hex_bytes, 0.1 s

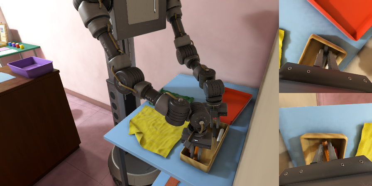R 197 598 503, 5 100 -2, -91 5 42, 16. L 339 592 678, 15 99 -6, 92 -16 -36, 16. Base. Camera 623, -3 49 87, 100 7 0

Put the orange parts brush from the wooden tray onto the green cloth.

800800800800800800FFF7FF811773800800800FFF800800800
